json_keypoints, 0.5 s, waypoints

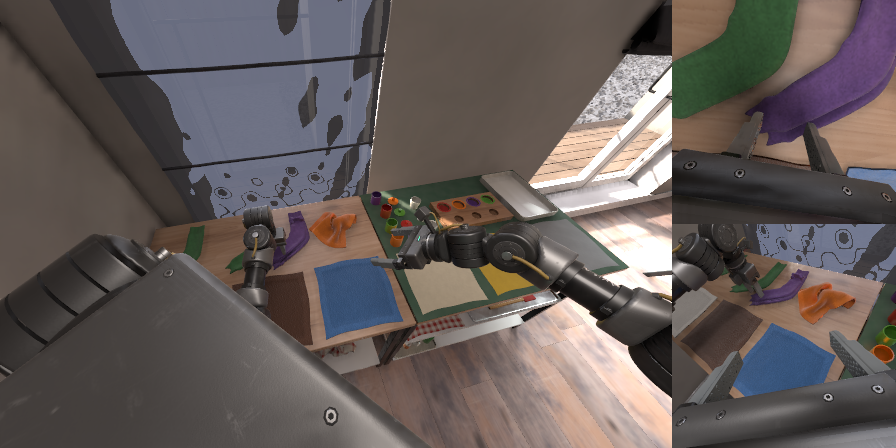R 509 147 969, 0 79 -62, 100 0 0, 110. L 406 515 763, 10 4 -99, 69 -72 4, 52. Base. Head 34 49. Camera 115 44 1500, 54 37 -75, 56 -83 0
{"right": {"points": [509.4, 52.4, 1042.8, 444.5, 147.1, 969.0, 574.5, 146.9, 968.9]}, "left": {"points": [393.9, 510.6, 882.5, 430.7, 489.0, 764.7, 380.7, 540.9, 761.7]}, "base": [0.0, 0.0, 0.000], "head": [0.599, 0.851]}

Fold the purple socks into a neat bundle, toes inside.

{"left": {"points": [397.0, 512.4, 881.5, 433.1, 500.1, 762.7, 372.3, 530.9, 760.6]}, "head": [0.597, 0.851]}
